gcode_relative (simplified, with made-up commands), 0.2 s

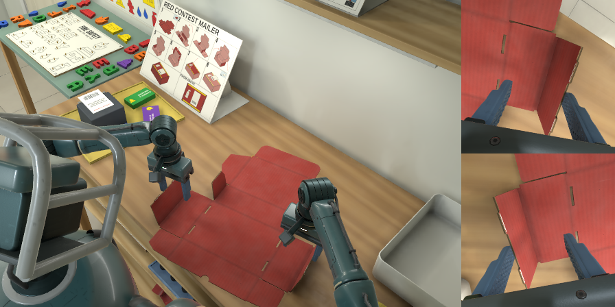R 497 -230 83, 1 5 -100, -2 100 5, 66. L 486 140 83, 0 -6 -100, -4 100 -6, 67. Base. Camera -129 -414 997, 62 38 -69, 52 -85 0

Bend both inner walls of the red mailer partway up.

T1 G91 G1 X-1.9 Y-26.7 Z-6.8 A0.0 B0.0 C0.0 S65.9
T2 G91 G1 X-3.4 Y26.2 Z-7.3 A0.0 B0.0 C0.0 S66.4
